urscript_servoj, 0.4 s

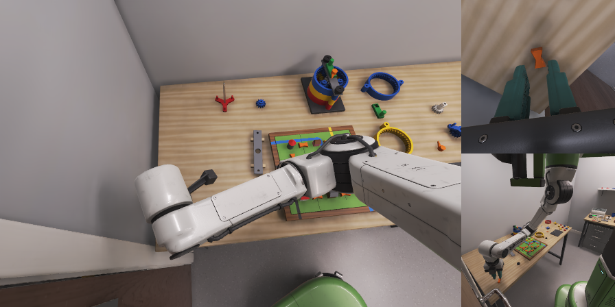R joints -141 -39 69 120 36 -101 -27, 636 210 60, 0 0 -100, -92 -38 0, 24. Torso joints 547. Base. Head -30 65. Camera 495 165 645, 37 -21 -91, -50 -87 0
servoj([-2.4648, -0.6753, 1.1997, 2.0946, 0.6305, -1.7678, -0.4680])
rq_move(190)
set_torso([0.547])
set_base([0.000, 0.000, 0.0000])
set_head([-0.5237, 1.1349])

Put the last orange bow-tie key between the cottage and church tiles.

servoj([-2.4474, -0.6562, 1.1435, 2.0069, 0.5879, -1.6781, -0.4974])
set_base([0.000, 0.000, -0.0002])
set_head([-0.5254, 1.1331])
